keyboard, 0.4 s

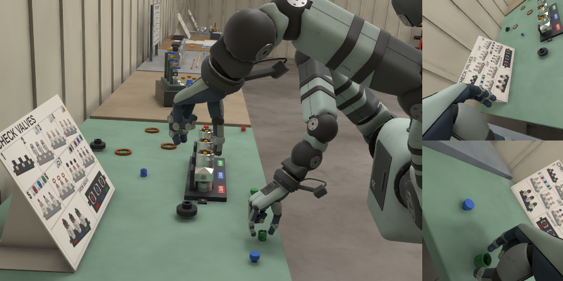R 147 525 1032, 0 100 1, -96 0 -28, 18, tips 13 18 104, 13 61 105, 6 36 62, -8 34 56. L -8 232 751, 1 100 0, 75 -1 -66, 66, tips 13 0 105, 20 -79 106, 5 -78 106, -8 -34 55. Base. Camera 547, 2 29 96, 100 -5 0

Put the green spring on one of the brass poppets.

R> x11 thumb 1 7 0 index 0 -8 0 L> x1
